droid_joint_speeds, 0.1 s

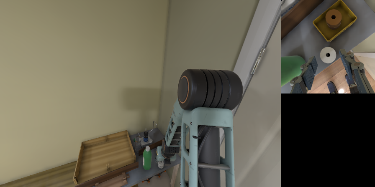R joints 17 20 3 144 -4 -4 0, 397 -86 76, 33 -6 -94, -18 -98 0, 53. Torso joints 442. Base. Camera 12 121 741, 91 -14 -38, -15 -99 0

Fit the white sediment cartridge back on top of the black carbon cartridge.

[-0.07, 0.19, -0.05, -0.08, 0.02, -0.05, -0.01, 0.62, 0.000, 0.000, 0.000, 0.00]
